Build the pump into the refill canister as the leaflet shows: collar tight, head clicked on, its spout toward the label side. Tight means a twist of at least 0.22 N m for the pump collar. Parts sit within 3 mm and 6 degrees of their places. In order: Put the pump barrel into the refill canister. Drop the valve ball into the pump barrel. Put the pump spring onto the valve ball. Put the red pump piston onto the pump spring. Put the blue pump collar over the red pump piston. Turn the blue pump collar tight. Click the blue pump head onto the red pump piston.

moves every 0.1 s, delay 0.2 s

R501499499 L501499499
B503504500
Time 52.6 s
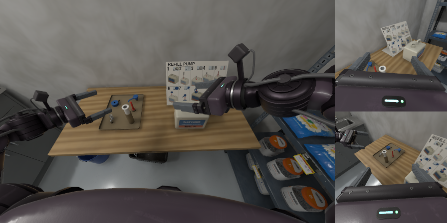C551 R517560317434552555565502576110e623563265 L437583333568522570569512429110e398603219

B512512500
R498500500 L498500500 B523523500
B532532500
B536537501
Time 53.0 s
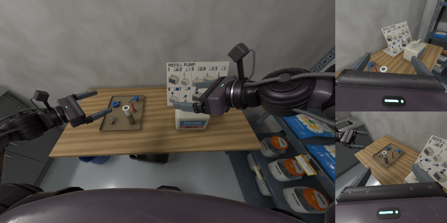C551 R517560318434551555565502576110e622564266 L436582334568522570569512429110e398603221

B535536501
B530530500
B520520500
B508509500
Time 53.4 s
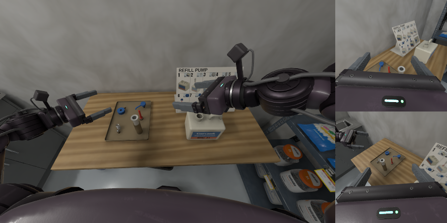C551 R517561317434552554565502576110e626563262 L437583333568522570569511429110e401602216

hold
hold
hold
hold
